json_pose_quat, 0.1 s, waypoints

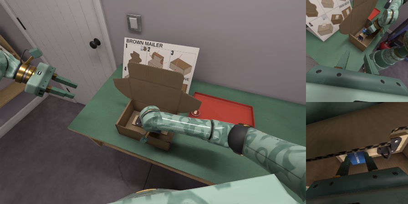R 428 -87 37, 36 -20 -91, 48 88 0, 43. L 504 240 260, 0 -74 -67, -100 0 1, 44. Base. Camera 102 -11 635, 62 -10 -78, -15 -99 0
{"right": {"position": [0.428, -0.087, 0.037], "rotation": [0.206, 0.239, 0.947, -0.054], "gripper": 0.043}, "left": {"position": [0.504, 0.240, 0.260], "rotation": [0.288, 0.650, -0.644, 0.282], "gripper": 0.044}, "base": [0.000, 0.000, 0.000]}

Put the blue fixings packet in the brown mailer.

{"right": {"position": [0.428, -0.087, 0.035], "rotation": [0.203, 0.241, 0.948, -0.050], "gripper": 0.058}, "left": {"position": [0.504, 0.240, 0.261]}, "base": [0.000, 0.000, -0.001]}
